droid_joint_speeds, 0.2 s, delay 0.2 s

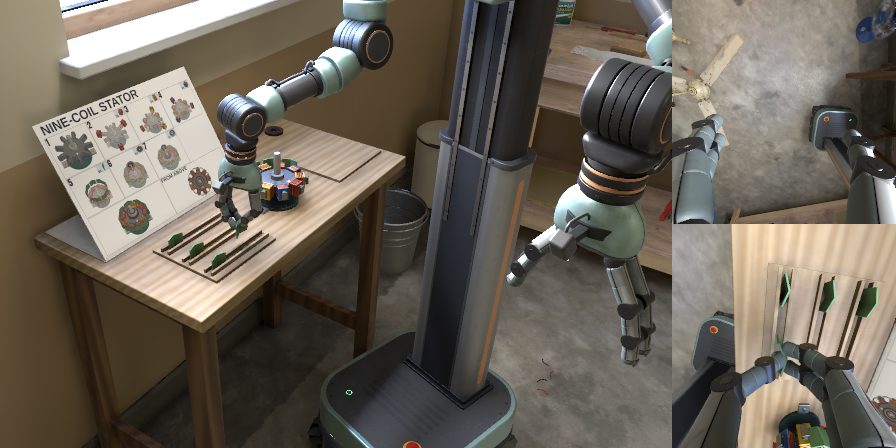R joints -1 -8 82 -12 -79 66, 412 -200 83, 3 -7 -100, 44 -89 7, 0, tips 0 -6 145, 12 6 146, -12 5 146. L joints 18 55 85 54 -105 86, 465 547 375, 0 0 -100, 0 -100 0, 126, tips 0 75 145, 12 -74 147, -12 -74 147. Torso joints 945. Base. Camera 1031 795 835, -56 -63 -54, -76 65 4

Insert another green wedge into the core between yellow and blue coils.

[-0.51, 0.32, 0.53, 0.46, 0.06, -2.04, 1.00, 0.000, 0.000, 0.000, 0.000, 0.000, 0.000, 0.000, 0.000, 0.000, 0.02, -0.02, -0.02, -0.03, -0.01, -0.02, 0.00, 0.000, 0.000, 0.000, 0.000, 0.000, 0.000, 0.000, 0.000, 0.000, 0.000, 0.000, 0.000, 0.00]
